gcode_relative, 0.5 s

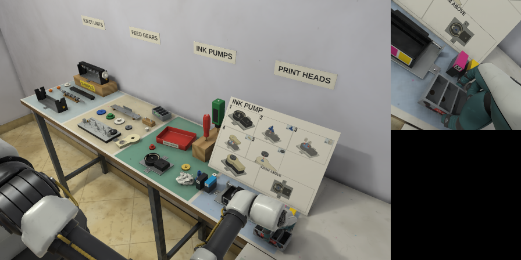R 489 -541 35, 0 0 -100, 100 -9 0, 31, tips 17 17 124, 15 81 125, 6 45 63, -10 42 56, -22 42 51. Base. Camera -116 -680 803, 68 48 -55, 56 -83 -2

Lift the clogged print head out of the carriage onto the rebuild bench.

G91 G1 X0.3 Y-0.1 Z-0.2 A0.0 B0.0 C0.0 S36.8
M100 (thumb) -4.1 -47.0 15.7
M100 (index) -5.6 52.4 18.1
